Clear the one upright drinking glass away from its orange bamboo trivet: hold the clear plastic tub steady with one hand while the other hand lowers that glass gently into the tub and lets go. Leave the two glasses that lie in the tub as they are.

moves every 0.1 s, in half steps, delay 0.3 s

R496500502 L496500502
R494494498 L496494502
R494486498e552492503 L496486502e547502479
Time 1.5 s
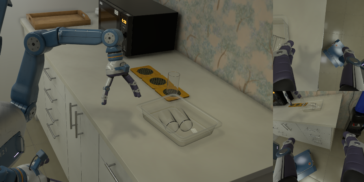C528 R460668431552550569575513435126t500425646i512574647m488574647e351643426 L496670547519593467414500449126t500575645i512426647m488426647e403631587

R494474501e550478501 L496476499e547488479
R494464501e550466501 L496464502e546476481
R494454501e552462503 L496456502e548472480
R494444501500500500500e555458505 L496446502e549470479
R494444501e555458505 L494446501e549470479
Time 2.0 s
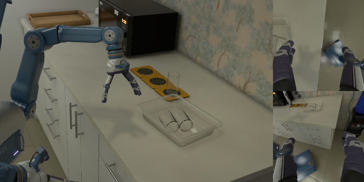C528 R460665430552550569574513435126t500425646i512574647m488574647e351640426 L496666547519593468414499449126t500575645i512426647m488426647e403628587

R494454501e552462503 L494452501e548472480
R494456501e552462503 L494454501e548472480
R494460501e552464500 L496458502e548472480
R494458501e553462501 L496458502e548472480
R494458501e553462501 L496460502e548472480
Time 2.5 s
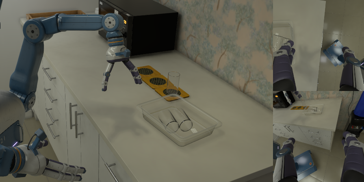C528 R460652430552550569575513435126t500425646i512574647m488574647e352629427 L496654547519593467414499449126t500575645i512426647m488426647e404617587

R494456501e553462501 L494458501e549472479
R493454500e555462502 L494454501e551472480
R493458500e555464502 L496458502500500500500e551474480
R494458501e555462502 L496458502e551474480
R494458501e556462501 L496458502e551472480
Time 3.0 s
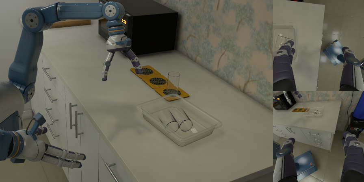C528 R460640430552550569575513435126t500425646i512574647m488574647e351616427 L496642547519593467414499449126t500575645i512426647m488426647e403604587

R494458501e556462501 L494456501e551472480
R493456500e556460501 L494456501e551470480
R493456500e558462502 L493456503e552472478
R493456500500500500500e558462502 L495456504500500500500e552474478
R494460501e558464502 L496462502e552474478
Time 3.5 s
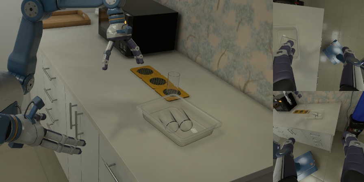C528 R460629430552550569575513435126t500425646i512574647m488574647e351605427 L496631547518593468414499449126t500575645i512426647m488426647e403593587

R494470501e556464498 L496470502e551472480
R494484501e556480498 L496484502e551488480
hold
hold
L498500503501502498500
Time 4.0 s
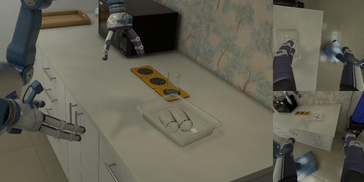C528 R460621430552550570575513435126t500425646i512574647m488574647e351595426 L497623547518593468414499449126t500575645i512426647m488426647e403583587

L503510507502508497500
L512526514505514496500
L525544520509522494500
L538560527513530492500
L545572530516536492500
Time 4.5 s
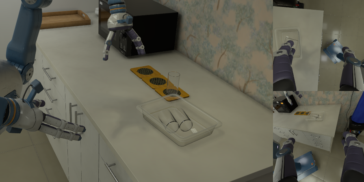C528 R460621430552550570575513435126t500425646i512574647m488574647e351595426 L497624548518593468412501453126t500575645i512426647m488426647e403583588

L551580531516540492500
L553586535519544491500
L553588535520544489500
L552588537520544489500
L551584536518544488500
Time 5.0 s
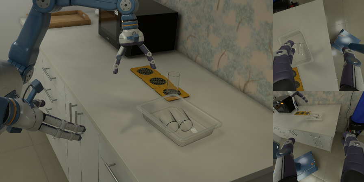C528 R460621430552550570575513435126t500425646i512574647m488574647e351595426 L511644555515596475402512487126t500575645i512426647m488426647e417589589

L551584536518544488500
L551586536520544489500
L552586537521544488500
L552586537518544488500
L551586536518544488500
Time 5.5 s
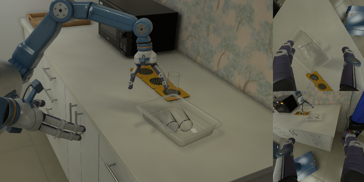C528 R460621430552550569575513435126t500425646i512574647m488574647e351595426 L526667564516598485406519529126t500575645i512426647m488426647e432598589

L548582536518542488500
L543574533518538488500
L534562529516532492500
L525548523512526494500
L514534518509518494500
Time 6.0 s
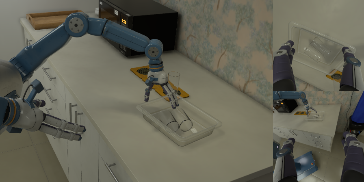C528 R460621430552550569575513435126t500425646i512574647m488574647e351595426 L541690573521598494427519566126t500575645i512426647m488426647e445612588

L504520512505510496500
L497508508
hold
hold
hold
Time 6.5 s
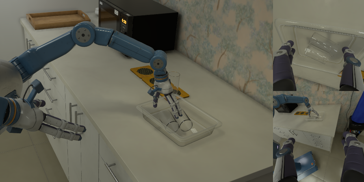C528 R460621430552550570575513435126t500425646i512574647m488574647e351595426 L546698576523597497439517578126t500575645i512426647m488426647e450618587

hold
hold
L487498505
hold
hold
hold
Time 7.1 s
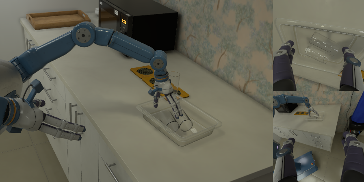C528 R460621430552550570575513435126t500425646i512574647m488574647e351595426 L546698576523597497439517577126t500575645i512426647m488426647e450618587

hold
L489506505
L489514505
L490526503
L492538504
L492548504
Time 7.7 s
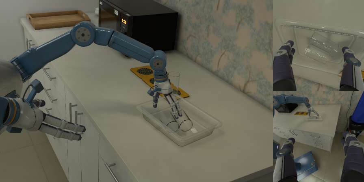C528 R460621430552550570575513435126t500425646i512574647m488574647e351595426 L546699576523597497439517577126t500575645i512426647m488426647e450618587

L490550503
L487542501
L486532500
L482518497
L482508497500500500500
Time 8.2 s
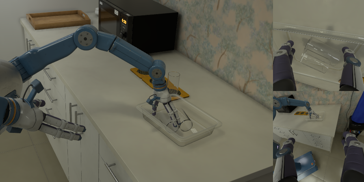C528 R460621430552550570575513435126t500425646i512574647m488574647e351595426 L545711575523597497439517577126t500575645i512426647m488426647e452622587

L487500498
L490498500
L490498503
L489498502
L487498501
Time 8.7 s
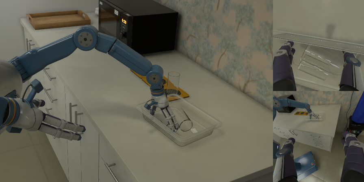C528 R460621430552550570575513435126t500425646i512574647m488574647e351595426 L543714573523597497439517578126t500575645i512426647m488426647e452621586

L487496498
L486496495
L483496493
L481498492
L481498492
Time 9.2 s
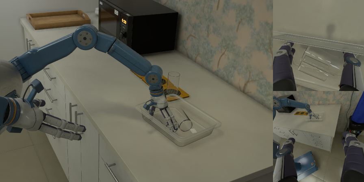C528 R460621430552550570575513435126t500425646i512574647m488574647e351595426 L542714572523597497439517578126t500575645i512426647m488426647e452620586

L481498492
L481498489
L481498489
L481498489
L481498489
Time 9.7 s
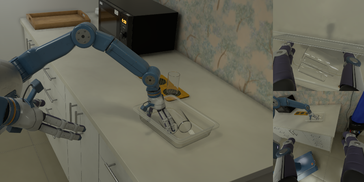C528 R460621430552550570575513435126t500425646i512574647m488574647e351595426 L539714569523597497439517578126t500575645i512426647m488426647e450618585

L483498490
L483498490
L481498489
L481498489
L481498489
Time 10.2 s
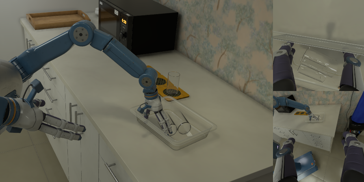C528 R460621430552550570575513435126t500425646i512574647m488574647e351595426 L536714566523597497439517577126t500575645i512426647m488426647e449616583

L483498490
L483498490
L484498488
L482498487
L482498487
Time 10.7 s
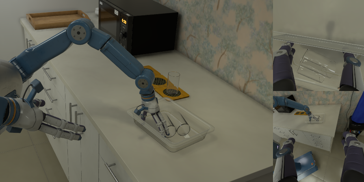C528 R460621430552550570575513435126t500425646i512574647m488574647e351595426 L532714562523597497439517577126t500575645i512426647m488426647e447613581

L483498490
L483498490
L484498488
L482498487
L482500487
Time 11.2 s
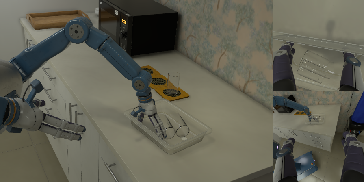C528 R460621430552550570575513435126t500425646i512574647m488574647e351595426 L529714558523597497439517577126t500575645i512426647m488426647e445611578

L484498488
L482498487
L481498489
L483498490
L484498488
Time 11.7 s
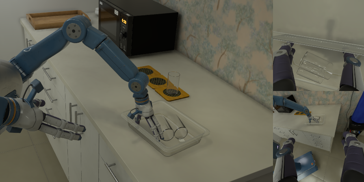C528 R460621430552550570575513435126t500425646i512574647m488574647e351595426 L526715554523597497439517577126t500575645i512426647m488426647e444609575

L484498488
L484498488
L484500488
L484500488
L485498490
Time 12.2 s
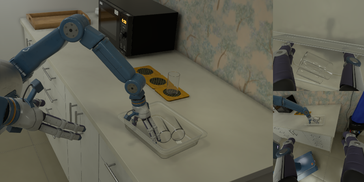C528 R460621430552550570575513435126t500425646i512574647m488574647e351595426 L523715551523597497439517577126t500575645i512426647m488426647e442608573

L487498494
L489498495
L491498496
L492498497
L494498498
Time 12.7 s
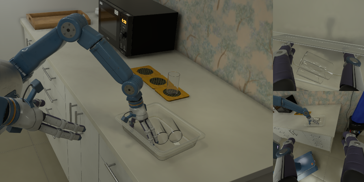C528 R460621430552550570575513435126t500425646i512574647m488574647e351595426 L520715548523597497439517577126t500575645i512426647m488426647e441606570

L493498500
hold
hold
hold
hold
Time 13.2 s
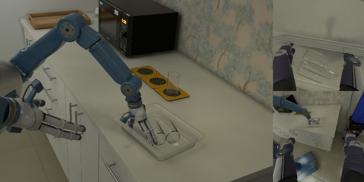C528 R460621430552550570575513435126t500425646i512574647m488574647e351595426 L519715547523597497439517577126t500575645i512426646m488426647e440606569

hold
hold
hold
hold
hold
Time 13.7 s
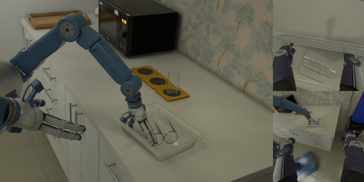C528 R460621430552550570575513435126t500425646i512574647m488574647e351595426 L519715547523597497439517577126t500575645i512426646m488426647e440606569

hold
Li500501501
hold
hold
hold
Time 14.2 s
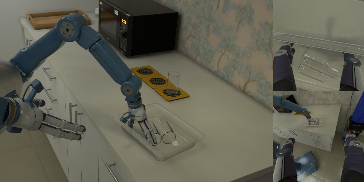C528 R460621430552550570575513435126t500425646i512574647m488574647e351595426 L519715547523597497439517577126t500575645i512426646m488426647e440606569

Li500502500
hold
hold
hold
hold
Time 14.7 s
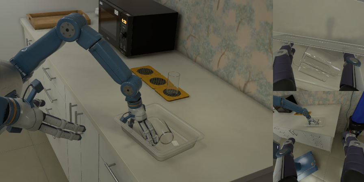C528 R460621430552550570575513435126t500425646i512574647m488574647e351595426 L519715547523597497439517577126t500575645i512426647m488426647e440606569

hold
hold
hold
hold
hold
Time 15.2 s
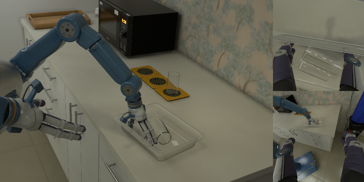C528 R460621430552550570575513435126t500425646i512574647m488574647e351595426 L519715547523597497439517577126t500575645i512427647m488426647e440606569

hold
Li500500501
hold
hold
Li500501500
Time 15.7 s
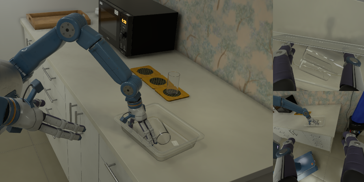C528 R460621430552550570575513435126t500425646i512574647m488574647e351595426 L519715547523597497439517577126t500575645i512426647m488426647e440606569

hold
hold
Li500501500
hold
hold
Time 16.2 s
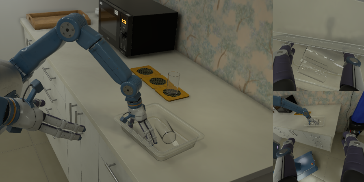C528 R460621430552550570575513435126t500425646i512574647m488574647e351595426 L519715547523597497439517577126t500575645i512426647m488426647e440606569

hold
hold
hold
hold
hold
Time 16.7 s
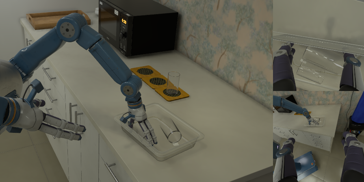C528 R460621430552550570575513435126t500425646i512574647m488574647e351595426 L519715547523597497439517577126t500575645i512426647m488426647e440606569

hold
hold
hold
hold
hold
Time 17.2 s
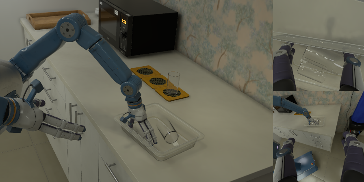C528 R460621430552550570575513435126t500425646i512574647m488574647e351595426 L519715547523597497439517577126t500575645i512426647m488426647e440606569

hold
Li500500501
hold
hold
Li500501500
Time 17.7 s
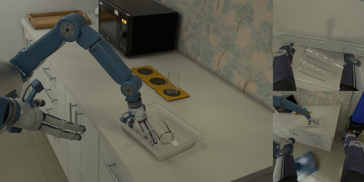C528 R460621430552550570575513435126t500425646i512574647m488574647e351595426 L519715547523597497439517577126t500575645i512426647m488426647e440606569

hold
hold
Li500501500
hold
hold
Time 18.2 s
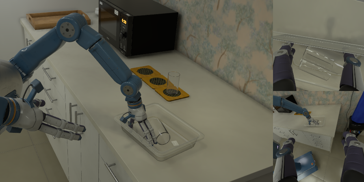C528 R460621430552550570575513435126t500425646i512574647m488574647e351595426 L519715547523597497439517577126t500575645i512426647m488426647e440606569

hold
hold
hold
hold
hold
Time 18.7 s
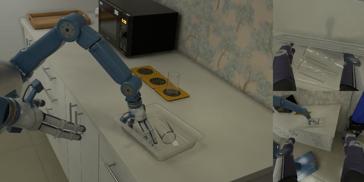C528 R460621430552550570575513435126t500425646i512574647m488574647e351595426 L519715547523597497439517577126t500575645i512426647m488426647e440606569

R497502505500500497500t500507500i500492500m500492500 L499490504t500492500i500509500m500508500
R500508510498498496500t500512500i500488500m500488500 L503482507t500488500i500512500m500512500
R508518520496496492500t500511500i500489500m500489500 L507466510t500489500i500511500m500511500
R516530529494494488500t500509499i500490499m500490499 L510452514t500489503i500507502m500508502
R528546540489490485500t500507500i500489500m500489500 L508434513500498497500t500501500i500502500m500502500
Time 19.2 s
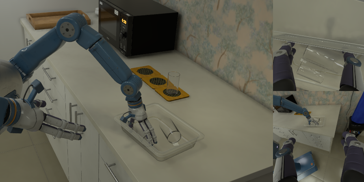C528 R460622431552550570576511436117t500431646i512566647m488566647e351595426 L520713547523597497439517577117t500568646i512434647m488433647e440606570

R539554549487486481500t500506500i500489500m500489500 L508424513500494497500t500502499
R544560556486484478500t500506500i500488500m500488500 L515426528495482497500t500502498
R546564560486482475500t500507500i500489500m500489500 L526432546492466494500t500492501i500505501m500505501
R549566562484482474500t500507500i500489500m500489500 L536442563488450489500t500478501i500516501m500517501
R551566563484482474500t500508500i500488500m500488500 L540452572486442488500t500500499i500499499m500499499
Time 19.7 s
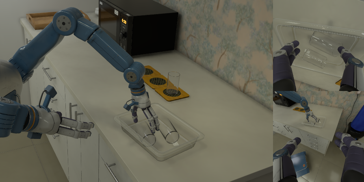C528 R469633442552549570583493444089t500443646i512550647m488550647e358593431 L523698551525597497435519574107t500564646i512440647m488439647e435601575

R551566563484482474500t500509500i500489500m500489500 L540456578485440487500
R548566564484482474500t500509500i500495500m500495500 L538460581483438486500
R549566562482482473500t500509500i500496500m500496500 L537464583484438484500
R548564561482482473500t500509500 L533466582483440486500t500502500
R549564562484482474500t500503499i500496499m500496499 L529470584482440484500i500499500
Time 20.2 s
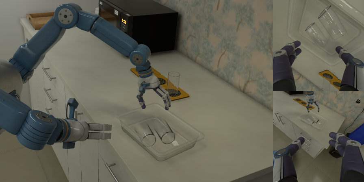C528 R484651458550548572586467462062t500455646i512535647m488535647e377592441 L535685568536593498411534531102t500560645i512441647m488441647e435600589

R548564564484480474500t500512498i500489498m500489498 L526472587480438483500
R550566565484480474500t500504499i500497499m500497499 L525478589480438483500
R548562564485482472500t500513498i500493499m500493499 L521484588479442485500
R550564565485482472500t500498501i500506501m500506501 L518488592477440484500
R547564565484480474500 L514490594477440484500
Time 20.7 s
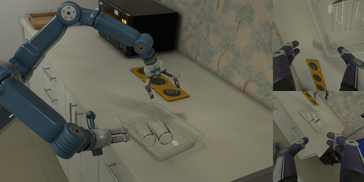C528 R497668474548548573581444483042t500468645i512527646m488527646e396599454 L544678589547588504415547476106t500562645i512439646m488439646e434603601

R545562564484480474500 L510496593476442483500
R545562564485482472500 L506500592477444481500
R546564567484482471500 L502506594474442481500
R546562567484480474500 L499510595474442481500
R544558563486482475500 L495516597472442480500
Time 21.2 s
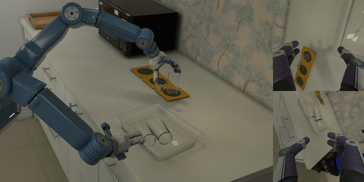C528 R511685490547547575567426506049t500466646i512533646m488533646e412613465 L551676612556582511447546429106t500562645i512439646m488439646e434609614

R538554557487484476500 L493520596472444480500
R528542547489486480500 L489524595473446479500
R518532537492490484500 L483528593473446479500
R507522525493494490500 L478530593473446479500
R498514516496496495500 L476530589474450481500
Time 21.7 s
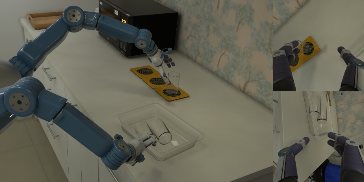C528 R524700505544548576548416525049t500466646i512533647m488533647e423631472 L553681636562576520496529404106t500562645i512439646m488439646e432617626

R493504510500498497500 L477528577476456483500
L477524560482466484500
R488498504 L478516541488476489500
L480508525493484495500
L482502512497492498500
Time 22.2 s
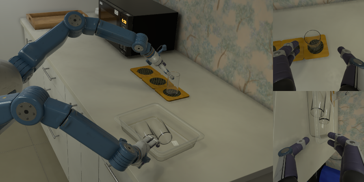C528 R527704508544548576542414530049t500466646i512533647m488533647e425636473 L552689657565571529537503407106t500562645i512439646m488439646e431626634

hold
hold
hold
hold
hold
R483500503
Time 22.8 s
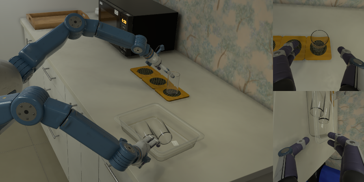C528 R527704508544548576542414530049t500466646i512533647m488533647e425636473 L551690660565570530543499410106t500562645i512439646m488439646e431627635

R482500504
hold
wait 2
R489502509t500505500i500495500m500495500 L488502504t500493500i500506500m500507500
R490508515 L491508506t500487500i500512500m500513500
R493516524t500505500i500495500m500495500 L499518509i500512500m500513500
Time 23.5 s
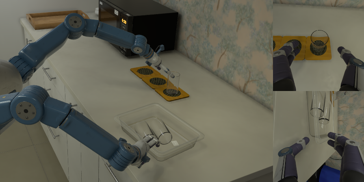C528 R526704508544548576542414530049t500466646i512533647m488533647e425635473 L552690660565570530543499410106t500562645i512439646m488439646e431627635

R495522531500498503500t500505500i500495500m500495500 L506526512t500492500i500512500m500513500
R496526534t500505500i500495500m500495500 L511530513t500496500i500512500m500513500
R494526530500498503500t500505500i500495500m500495500 L514530512t500496500i500512500m500512500
R488522524t500505500i500495500m500495500 L512528514t500494500i500505500m500505500
R483516517t500505500i500495500m500495500 L509524511t500492500i500505500m500504500
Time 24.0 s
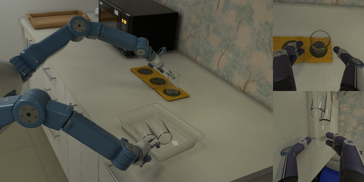C528 R528707512544548576542415530037t500473646i512527647m488527647e426639474 L555695662565570530543499410078t500550646i512453646m488454646e435629632

R480512511t500505500i500495500m500495500 L501516506t500491500i500504500
Rt500505500i500495500m500495500 L493508503t500501500i500503500m500503500
Rt500505500i500495500m500495500 Lt500499500i500504500m500505500
Rt500505500i500495500m500495500 L481498499t500496499i500506499m500507499
Rt500505500i500495500m500495500 Lt500494499i500506499m500507499
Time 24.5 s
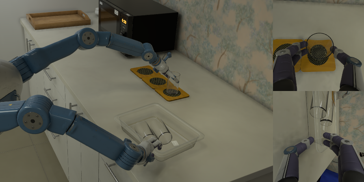C528 R531710516543548576542414530021t500481646i512519647m488519647e427646476 L563702665565570530543499410060t500541646i512463647m488464646e446638624

R473510503t500501500i500495500m500495500 Lt500491499i500508499m500509499
Ri500495500m500499500 Lm500509499
Ri500495500
Ri500495500m500500499 Lt500491499
R475510504i500495500 L481494499
